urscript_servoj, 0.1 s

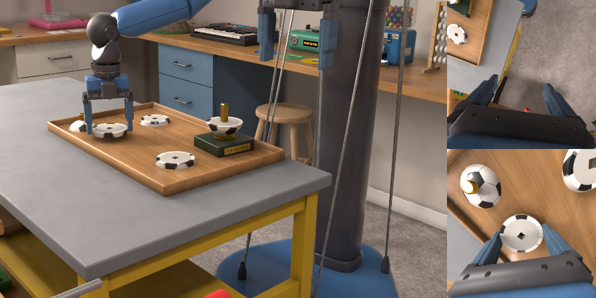R joints 14 14 63 0 -77 -69, 493 -317 35, 0 0 -100, -82 57 0, 83. L joints 1 26 89 0 -115 -1, 577 223 275, 0 0 -100, 0 100 0, 94. Torso joints 805. Base. Camera 1324 651 426, -75 -57 -34, -61 79 1
servoj([0.2429, 0.2404, 1.1051, 0.0034, -1.3411, -1.2028]) # right
rq_move(31) # right
servoj([0.0146, 0.4545, 1.5482, -0.0001, -2.0031, -0.0145]) # left
rq_move(0) # left
set_torso([0.805])
set_base([0.000, 0.000, 0.0000])

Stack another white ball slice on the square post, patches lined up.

servoj([0.2128, 0.1786, 1.2933, 0.0026, -1.4674, -1.0524]) # right
rq_move(47) # right
servoj([0.0153, 0.4533, 1.5509, 0.0003, -2.0040, -0.0151]) # left
set_base([0.000, 0.000, 0.0006])
